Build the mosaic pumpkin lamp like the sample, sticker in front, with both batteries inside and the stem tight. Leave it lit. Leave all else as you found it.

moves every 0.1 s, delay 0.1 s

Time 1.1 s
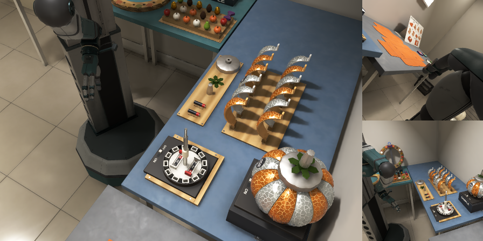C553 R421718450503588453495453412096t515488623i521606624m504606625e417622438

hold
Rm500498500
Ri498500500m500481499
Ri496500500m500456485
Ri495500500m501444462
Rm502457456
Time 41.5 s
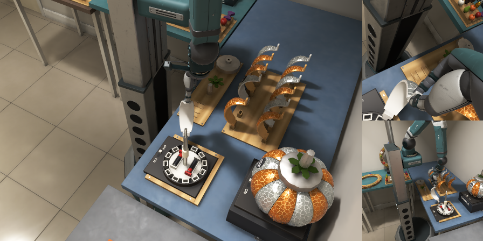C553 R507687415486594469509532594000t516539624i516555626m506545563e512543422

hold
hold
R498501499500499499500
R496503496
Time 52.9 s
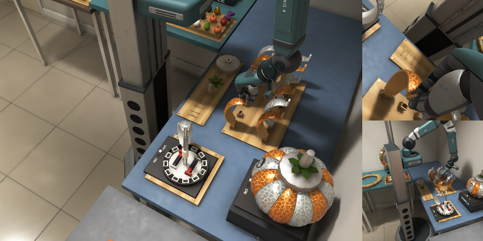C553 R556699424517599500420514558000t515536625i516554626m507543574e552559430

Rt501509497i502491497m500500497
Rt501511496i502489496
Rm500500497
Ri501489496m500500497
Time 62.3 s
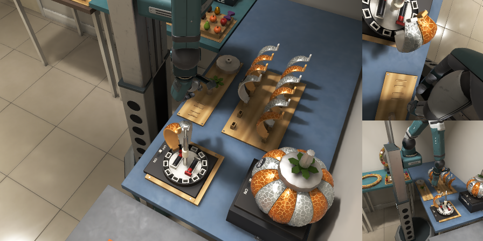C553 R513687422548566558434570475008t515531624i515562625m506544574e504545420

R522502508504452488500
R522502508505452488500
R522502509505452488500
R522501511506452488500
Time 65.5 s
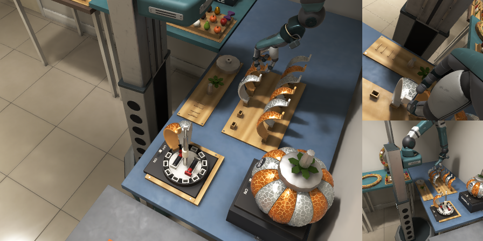C553 R573693453501597476419515556008t515531624i515562625m506544574e569556461

R498515497500501500500
R499508499500501500500
R500502500
hold
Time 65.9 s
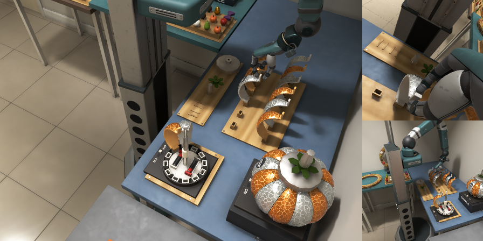C553 R572699452500597476420514558008t515531624i515562625m506544574e571561459

Rt499504500i500496500
R500500500
Rt500504500
Rt500504500i500496500
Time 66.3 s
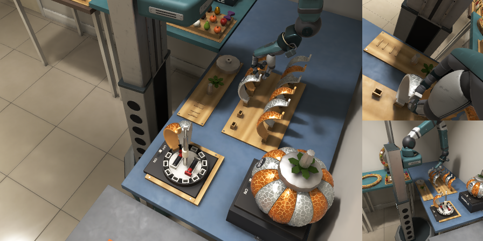C553 R572699452500597476420515558003t515534624i516559625m506544574e571561459

Ri500496500
Rt500503500i500496500
Rt500504500i500495500
Rt500501500i500498500
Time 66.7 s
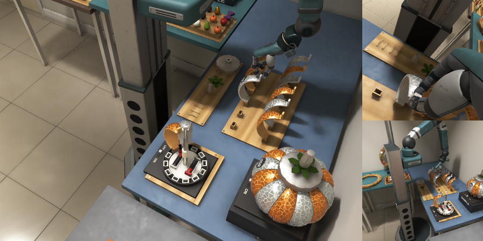C553 R572699452500597476420515558000t515536624i516556626m506544574e571561459

Rt501505498i501495498m500500499
Rt501509497i501492496m500500497
Rt501510496i502491496
Rt501510497i502490497m500500497
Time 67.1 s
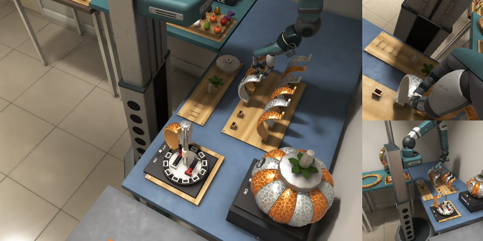C553 R572699452500597476420515558000t515538624i516554625m506544572e571561459

Rm500500497
Rm500500497
Rm500500497
R500499500
R500493500i501491496m500500497
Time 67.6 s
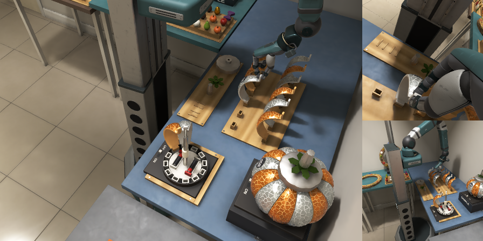C553 R572699452500597476420515558000t515538624i517554626m506544568e571561459

R500488500
R495488502
R490490505500499500500m500500497
R488491508
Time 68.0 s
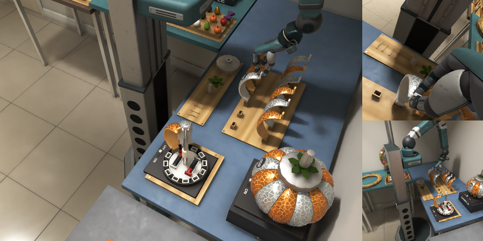C553 R571695452501597476420515558000t515538624i516554625m507544565e569557460

R486490508499500500500
R484486503497506501500
R482480497493515502500
R477479490488527502500
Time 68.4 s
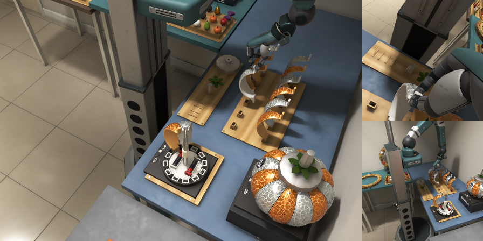C553 R565690455500596474421516559000t515539624i516555625m507544563e566551462

R473480485484538503500
R472482482482545505500
R472485481482549505500
R473489481482549505500
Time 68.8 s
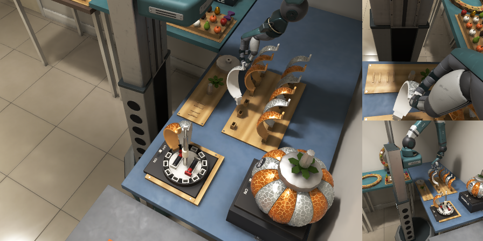C553 R553681448477588459460530587000t515539624i516555625m507544563e556543456

R474491482484549506500
R474494483485549506500
R475497483486549506500
R474500484487549506500
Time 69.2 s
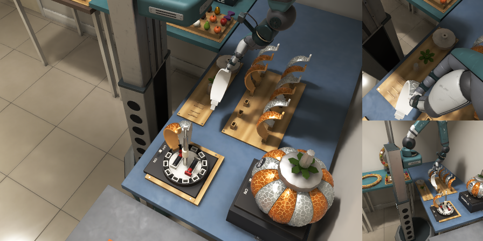C553 R539677440441575470524552582000t515539624i516555625m507544563e546540446

R474502485488549506500
R473504485488550506500
R473505486489550506500
R472506487490549506500
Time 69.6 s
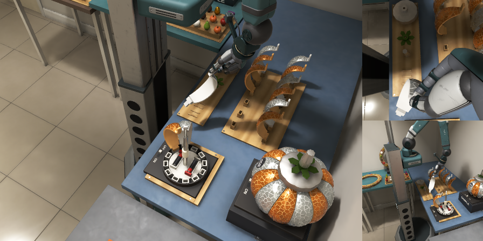C553 R526677434426567510566568534000t515539624i516555625m507544563e533539435

R472507487491549506500
R472507487492550507500
R471506487493550507500
R471506488493550507500
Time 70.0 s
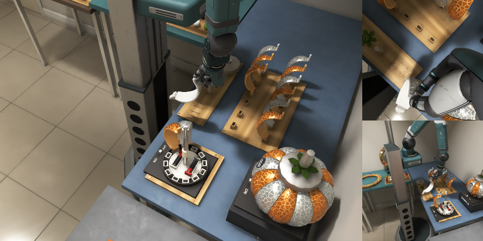C553 R513680429445564554561575473000t515539624i516555625m507544563e517540427

R470507489493550507500
R470506489494550507500
R469506489494550506500
R469507490494550506500
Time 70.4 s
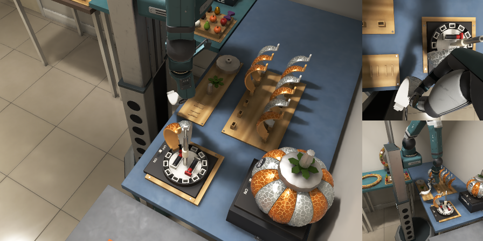C553 R500683425490567574515574435000t515539624i516555625m507544563e498541424

R469507491495550506500
R468506491496550506500
R467507491495550505500
R466507491495550505500
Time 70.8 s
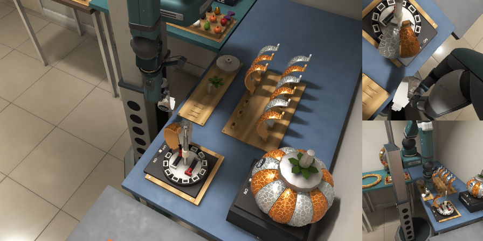C553 R487687421537573557456568441000t515539624i516555625m507544563e482542426

R466507491495550505500
R465509491494551505500
R464510491493551504500
R466507491493551503500
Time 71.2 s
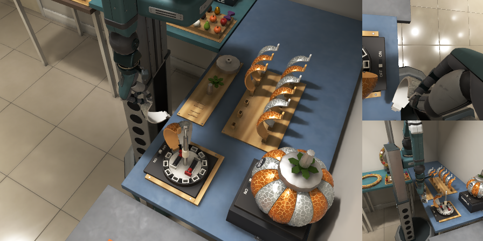C553 R472690415560579511422561487000t515539624i516555625m507544563e470544429

R471504491494548502500
R484501491496539500500
R496499490499530499500
R506500491500518498500
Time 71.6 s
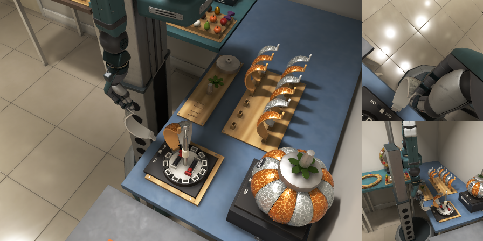C553 R459692410549580465429560537000t515539624i516555625m507544563e464546430

R510502493501508499500
R508503496
R504502499500499500500
R501501500
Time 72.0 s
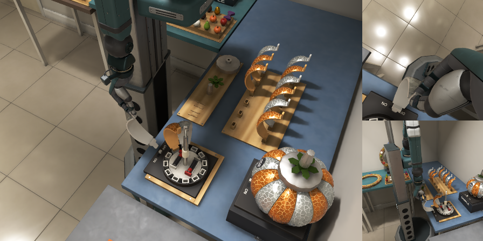C553 R462693406543579457438561549000t515539624i516555625m507544563e466547428

hold
hold
R505500497
R511501494
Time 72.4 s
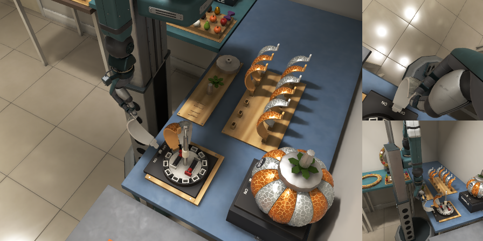C553 R462693406544579457437561548000t515539624i516555625m507544563e466547428

R516502492499500500500
R518502490
R516503491499500500500
R511503494
